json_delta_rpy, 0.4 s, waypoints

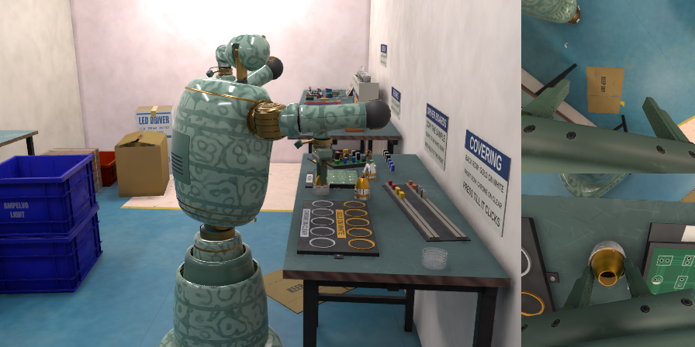R 365 -126 53, 0 0 -100, 33 95 -1, 43. L 290 543 272, 0 0 -100, 0 100 0, 110. Base. Camera -652 -1616 564, 44 86 -26, 89 -46 -2

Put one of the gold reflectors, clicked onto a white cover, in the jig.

{"right": {"position": {"x": -0.4, "y": -22.4, "z": 50.0}, "rotation": {"roll": -0.3, "pitch": -0.3, "yaw": 0.0}, "grip": 0.34}, "left": {"position": {"x": -1.2, "y": 0.1, "z": -0.3}, "rotation": {"roll": 0.0, "pitch": -0.1, "yaw": 0.0}}}
